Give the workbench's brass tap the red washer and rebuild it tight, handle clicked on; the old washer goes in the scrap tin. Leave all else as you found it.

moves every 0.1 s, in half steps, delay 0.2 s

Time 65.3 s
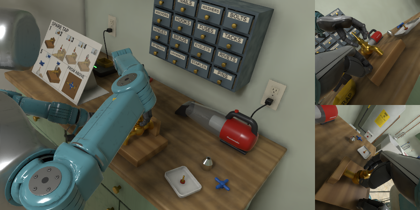C533 R498645448500600500562500422033t515523624i524572625m506571626e494589398 L476666447545588517418548468000t514453622i520447626m504451625e371651465

Rt500503501i500494500m500495500
Rt500497501
Ri500495500m500496500
Ri500494500m500495500
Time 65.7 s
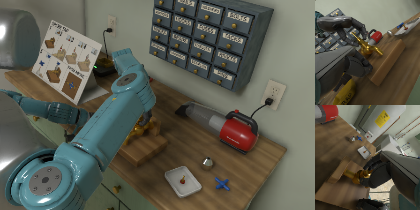C533 R498645448500600500562500422025t515526625i524567626m506566625e494589398 L476666447545588517418548468000t514453622i520447626m504451625e371651465

Ri500494500m500495500
Ri500495500m500501500
Rt500504499i500498499m500499499
Rt501511498i499496498m500496498
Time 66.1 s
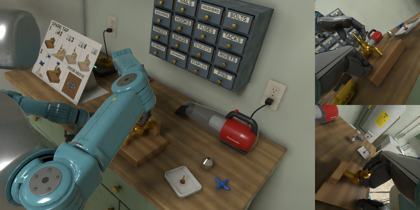C533 R499645448500600500562500422023t515524625i524562626m506563626e494589398 L476666447545588518418548468000t514453622i520447626m504451625e371651465

Rt501517496i499493497m500492497
Rt501514497
Rt500510497m500494498
Rt500510497
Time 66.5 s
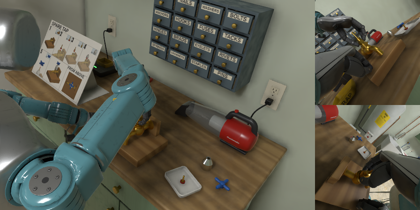C533 R498645448500600500562500422018t516529624i524561625m507562625e494589398 L476666447545588517418548468000t514453622i520447626m504451625e371651465

Rt500511497
hold
Rm499493497
R502502502500470500500t500512497e523496486
R502502502500428500500e554500472
R500500502502404500500t500513497i498493498e560474460
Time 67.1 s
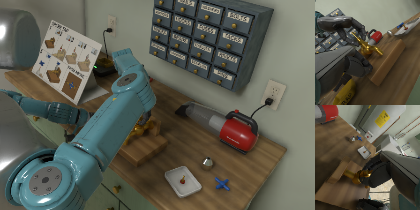C533 R498645448500600499564500423018t516528624i524561625m506562625e495588397 L476666447545588517418548468000t514453622i520447626m504451625e371651465

R500500502500398500500t501515496i498492498m500492497
R502500500500396500500
R502500500500396502500
R502500500500398502500
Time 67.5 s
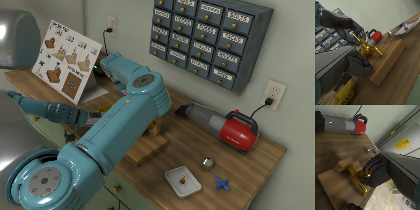C533 R498645448501600500598499482017t516529624i523561625m506562625e508583388 L476666447545588517418548468000t514453622i520447626m504451625e371651465

R502500500498398500500
R502502500500398500500e561496426
R502502500500398502500
R502502500500398502500
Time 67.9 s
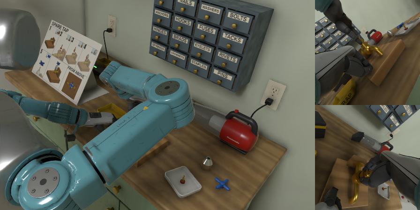C533 R498645448501600500583500555017t516528624i523560625m506561625e521581374 L476666447545588517418548468000t514453622i520447626m504451625e371651465

R502502500500396502500
R504502501500402502500t499515495e534524447
R504502501500410502500
R504502501500414502500
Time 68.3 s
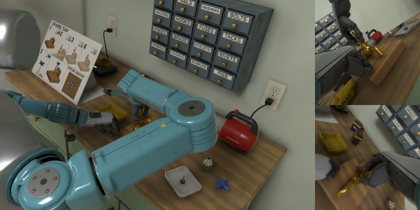C533 R498645448500600500514500599017t516529624i523560625m506562625e530586361 L476666447545588517418548468000t514453622i520447626m504451625e370651465

R504502503500416502500
R506502503500418502500
R506502503498414502500
R506502503498406500500
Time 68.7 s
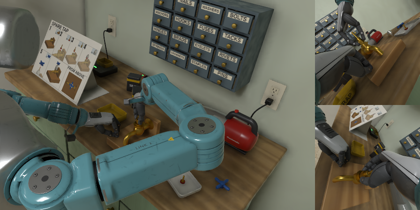C533 R498645448500600500460500592017t516529624i523560625m506562625e533594359 L476666447545588517418548468000t514453622i520447626m504451625e370651464

R506502503498400502500
R505502505498398502500
R503502505498396502500
R503502505500398502500t498513496i499492497m500493497
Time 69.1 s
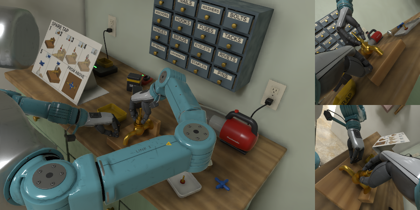C533 R498644448501600500407501536017t517529624i524561625m506562625e527602372 L476666447545588518418548468000t514453622i520447626m504451625e370651464

R501502504500428502500t499506499i500496499m500497499
R501502504498468500500t500499500i499500500m500499500
Rt500499500i499501500m500501500
Rt499498500i499502500m500501500
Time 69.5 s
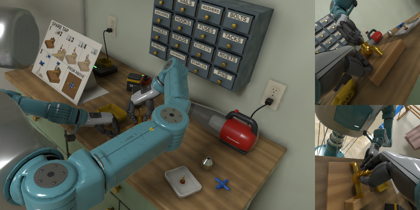C533 R498644448499600501401500486018t517529624i524561626m507562625e515602386 L476666447545588518418548468000t514453622i520447626m504451625e370651464

Rt499498500i500502500m500502500
Rt499496500i500503500m500504500
Rt499495500i500507499m500506499
Rt499497500i500507499m500505500
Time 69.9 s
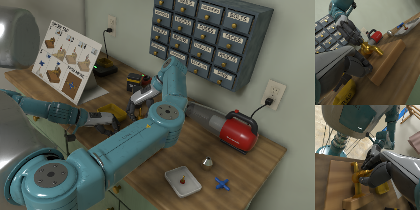C533 R498644448500600500401500485023t517527624i524565626m507565625e514602387 L476666447545588517418548468000t514453622i520447626m504451625e370651464

Rt499500500i500504499
Rt499499500i500502500m500502500
R502500502500530500500t499497500i500503500m500504500e532498471
R502502502500572500500
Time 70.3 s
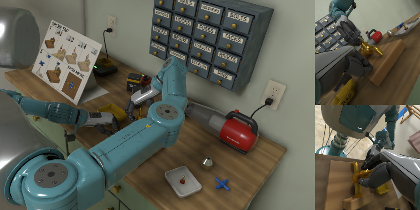C533 R498644448500600500401500485032t516523624i524571625m507570625e514602387 L476666447545588517418548468000t514453622i520447626m504451625e370651464

R504502499500596500500
R502498498500604502500e566490407
R500498500502604502500
R500500502502602502500
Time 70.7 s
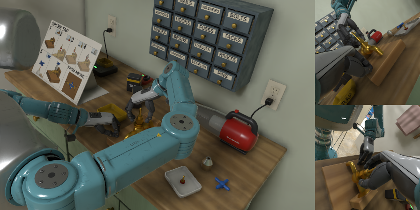C533 R499645448501600499411501545038t515520624i524574625m507574625e528602371 L476666447545588517418548468000t514453622i520447626m504451625e370651465

R500500502502596502500e520446447
R500500502502588502500
R500500500502584500500
R500502500500582500500
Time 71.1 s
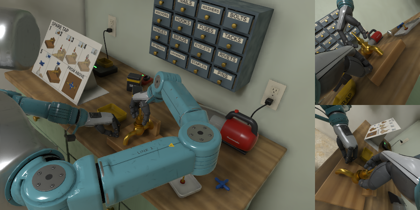C533 R499645448501600499454501589038t515520624i524574625m507574625e533592359 L476666447545588517418548468000t514453622i520447626m504451625e371652465

R500502502500582502500e492486513 Le499504496
R500500502500590502500
R502500502500598500500
R501498504500602498500
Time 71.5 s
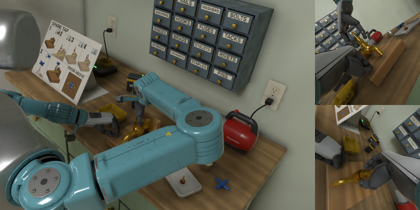C533 R498645448500600499522501598038t515520624i524574625m507574625e530587361 L476666447545588518418548468000t514453622i520447626m504451625e371652465

R502502502500604500500
R502502502500606500500e443488575
R500502502500606500500
R500502502498604498500e429494572
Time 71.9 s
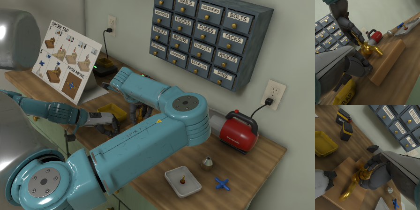C533 R499645448499600500583501556038t515520624i524574625m507574625e521583375 L476666447545588518418548468000t514453622i520447626m504451625e371651465

R500504500498604500500
R500500502498604500500
R500500502498604500500
R500502500498604500500t500503500i500496500m500496500e438530549
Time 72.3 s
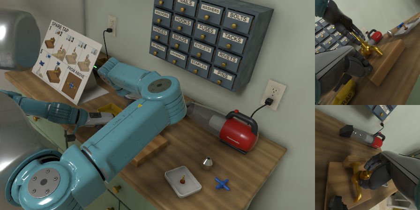C533 R499644448500600501600500493038t515520624i524574625m507574625e508585389 L476666447545588517418548468000t514453622i520447626m504451625e371652465

R500504500498602500500e429508542
R500502500500576500500t500500501i500501500m499500500e443498532
R501498504502536498500t500505500i500499500m500499500
R504500503500508500500t500501500
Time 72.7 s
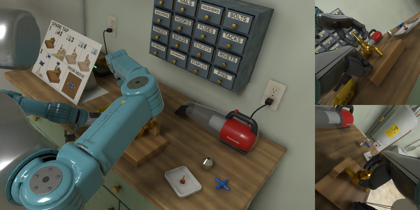C533 R498645448500600500565500424033t515522624i524571625m507571625e495588398 L476666447545588517418548468000t514453622i520447626m504451625e371652465

Rt500504499m500497499
Rt500508499i499495500m500495499
Rt500503500i500496500m500496500
Rm500497501
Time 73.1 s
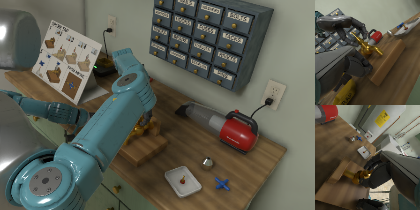C533 R498644448500600500562500422028t516526624i524570625m506569624e494589398 L476666447545588518418548468000t514453622i520447626m504451625e371652465

Rt499496501i501496501m500497501
Ri500496500m500496500
Ri500496500m500495500
Ri500494500m500495500
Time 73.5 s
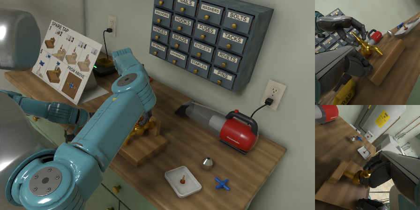C533 R498644448500600500562500422025t515525624i524565626m506564625e494588398 L476666447545588518418548468000t514453622i520447626m504451625e371652465

Rm500501500
Ri500495500m500501500
Rt501507499i499498499m500496499
Rt501514497i499495498m500492498
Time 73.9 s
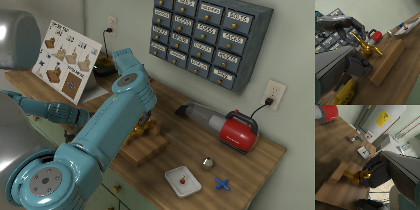C533 R499644448500600500562500422023t515524625i524561626m506564626e494588398 L476666447545588518418548468000t514453622i520447626m504451625e371652465

Rt502520494i498492496m499490496
Ri498491497m499490496
Rt500511497i499494498m499493497
hold
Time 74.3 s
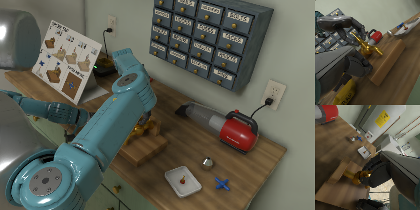C533 R499645448500600500562500422018t516528624i524560625m506562625e494589398 L476666447545588518418548468000t514453622i520447626m504451625e371652465

hold
R500502500500458500500t500512497e532494482
R500500502500414500500t500513497i498493498m500492497e560488464
R500500502500394500500t500514496i498492497m500491496e563472455
R500500502500394500500t500516495
R500500500500394502500
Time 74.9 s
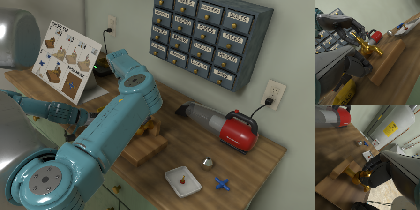C533 R499645448500600500588500452017t516528624i524560625m506562625e503586393 L476666447545588518418548468000t514453622i520447626m504451625e371652465

R500500500500394502500m500491496
R502500500500394502500e563488435
R502500500500394500500
R502500498500394500500e561506426
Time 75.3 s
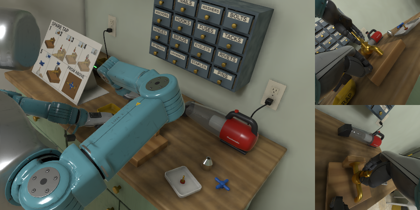C533 R498644448500600500596500528017t516529624i524560625m506562625e516581380 L476666447545588517418548468000t514453622i520447626m504451625e371652465

R502500498500396502500
R504502501500396502500e551518426
R504502501500396502500
R504500501500402502500
